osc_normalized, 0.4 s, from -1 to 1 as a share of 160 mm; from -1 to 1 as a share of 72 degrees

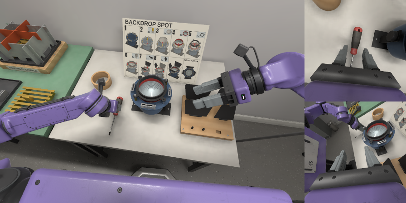R 361 -114 1056, -3 83 -55, 95 -15 -29, 56. L 425 211 828, 42 -2 -91, -5 -100 0, 46. Base. Head 4 59. Camera 118 5 1415, 51 4 -86, 8 -100 0

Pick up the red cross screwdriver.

[-0.045, -0.023, -0.007, 0.023, 0.002, 0.060, -0.20, 0.000, 0.000, 0.000, 0.000, 0.000, 0.000, 0.01, 0.000, 0.000, 0.000, 0.000, 0.000]
